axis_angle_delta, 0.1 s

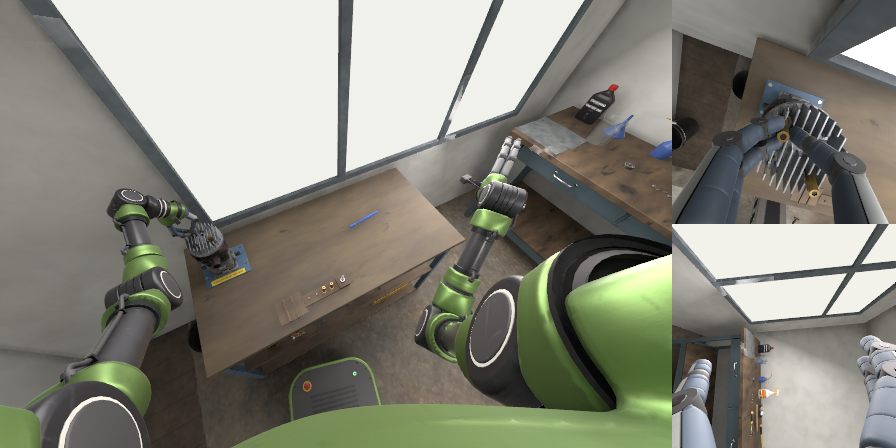R 547 -613 536, 77 -64 0, 0 0 100, 126, tips 0 -87 139, 12 86 140, -12 85 140. L 707 423 274, 7 4 -100, 48 -88 0, 4, tips 0 14 146, 12 -8 147, -12 -8 147. Base. Camera 105 -15 1029, 56 -12 -82, -22 -98 0

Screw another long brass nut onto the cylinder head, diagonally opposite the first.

right position: 0.0 0.0 0.0; rotation: 0.89 0.41 -0.19 0.1; gripper: 12.6; thumb: 0.0 0.0 0.0; index: 0.0 0.1 -0.1; middle: 0.0 0.0 -0.1
left position: 0.0 -0.1 0.1; rotation: 0.15 -0.08 -0.99 34.0; gripper: 0.0; thumb: 0.0 -1.4 -0.5; index: 0.0 0.8 -0.4; middle: 0.0 0.6 -0.3
base: 0.0 0.0 0.0
